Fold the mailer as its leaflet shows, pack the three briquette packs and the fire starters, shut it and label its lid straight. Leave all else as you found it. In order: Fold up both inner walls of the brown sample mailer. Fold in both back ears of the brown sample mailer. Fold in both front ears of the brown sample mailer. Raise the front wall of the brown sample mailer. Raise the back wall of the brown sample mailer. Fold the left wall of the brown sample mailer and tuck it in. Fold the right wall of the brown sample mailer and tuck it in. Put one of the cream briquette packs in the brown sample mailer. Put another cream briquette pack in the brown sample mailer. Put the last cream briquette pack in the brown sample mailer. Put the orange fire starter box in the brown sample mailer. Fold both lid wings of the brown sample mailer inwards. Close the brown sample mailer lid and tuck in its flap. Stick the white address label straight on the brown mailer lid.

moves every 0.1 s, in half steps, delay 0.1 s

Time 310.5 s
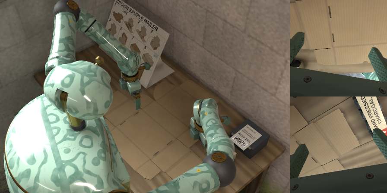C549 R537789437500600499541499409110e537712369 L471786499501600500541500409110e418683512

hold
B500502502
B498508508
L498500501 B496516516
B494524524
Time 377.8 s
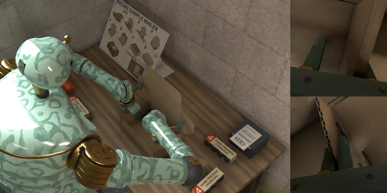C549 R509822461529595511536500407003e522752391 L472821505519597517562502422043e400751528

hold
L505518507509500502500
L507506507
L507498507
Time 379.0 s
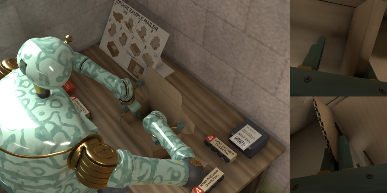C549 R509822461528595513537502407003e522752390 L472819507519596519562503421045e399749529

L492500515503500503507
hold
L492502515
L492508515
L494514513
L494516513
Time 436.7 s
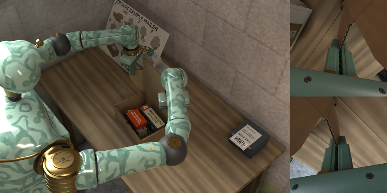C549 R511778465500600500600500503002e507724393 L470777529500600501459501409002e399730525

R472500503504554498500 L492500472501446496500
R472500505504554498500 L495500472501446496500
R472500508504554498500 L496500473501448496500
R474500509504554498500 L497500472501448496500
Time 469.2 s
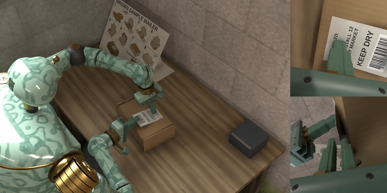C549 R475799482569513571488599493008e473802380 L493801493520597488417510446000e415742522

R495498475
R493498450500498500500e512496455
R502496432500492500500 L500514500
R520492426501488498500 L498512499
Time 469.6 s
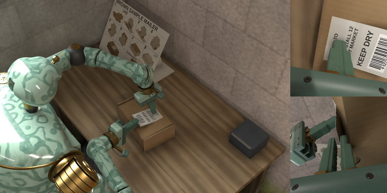C549 R474799477569514571488599493008e474802376 L493801493520597488417510446000e415742522

R534488424500484500500 L493500496
R542482428499480502500 L484488492
R545478433499476502500 L471486481
R545476433497474503500 L464488478
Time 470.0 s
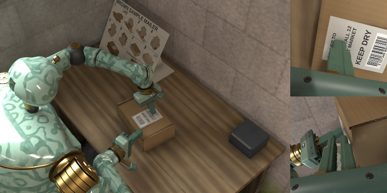C549 R480797462560514579489599491008e486792357 L492800492519597488417510446000e414742523

R545478433496474502500 L465504479
R545478436496476502500 L473512485
R544478438496476502500 L484516492
R541480441497476503500 L494514495
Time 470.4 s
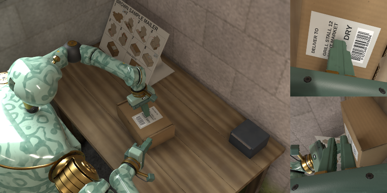C549 R490793448545517588489598487008e496768336 L486800488520597488417510446000e410741526

R532484449497480503500 L498512499
R524490462497486503500 L497512497
R513494482499492502500 L492500494
R507498495 L483488489
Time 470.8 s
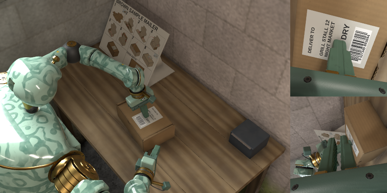C549 R497789437532520593488598483008e495748322 L485801488520597488417511446000e410742526

L471484481
L464488478
L465504479
L474514484
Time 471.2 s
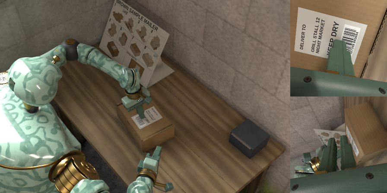C549 R498789436530520593489598483008e495747321 L480799484520597488417510446000e408740528

L484516492
L493512496
L498510499
L498514499
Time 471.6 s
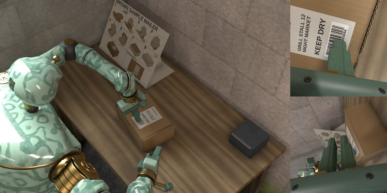C549 R498789436530520593489598483008e495747321 L477801482520597488417510446000e406741529

hold
hold
R500500500500500500540 L496486505499500502540
R500500500500500500540 L491460514499500502540
R500498500500500500540 L478448539499502502540
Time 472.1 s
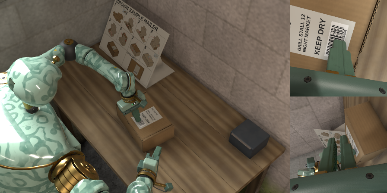C549 R498789436530520593489598483008e495747321 L476801483519597488417510446003e406741529

R498498499498500499522 L463456563497502503526
L455464582496502505500
R499498502500500500500 L452472585495500506500
L451474587498500506500
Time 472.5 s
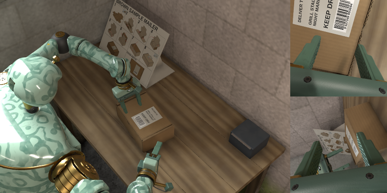C549 R497789436530520593489598482060e495747321 L470792494518597486416508446060e396735536

L453474588498502506500
R498500499 L451474587498502506500
L452476585498500506500
L456476578498500506500
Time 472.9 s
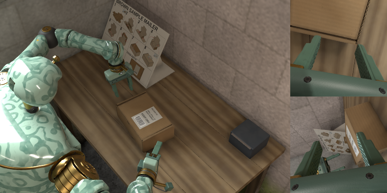C549 R498789436530520593489598483060e495747321 L460786512514598484415503447060e383733541

L462478570
L470484555499502504500
L478488539
L489494519
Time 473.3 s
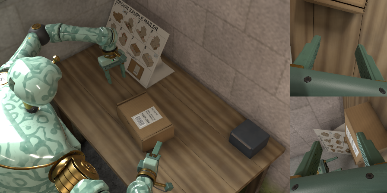C549 R497789436530520593489598483060e495747321 L452782527512598482415500447060e374731543

hold
L497500500
L498500499
hold
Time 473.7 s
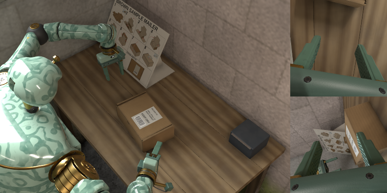C549 R498789436530520593489598483060e495747321 L450781529511598482415500448060e372731543

hold
hold
hold
hold
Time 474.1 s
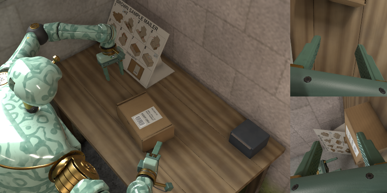C549 R497789436530520593489598483060e495747321 L450781529511598482415500448060e373731543

hold
hold
hold
hold
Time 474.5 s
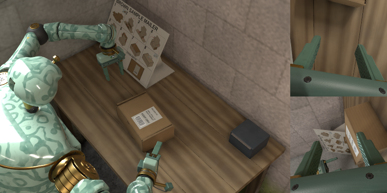C549 R497789436530520593489598483060e495747321 L450781529511598482415500448060e373731543

done
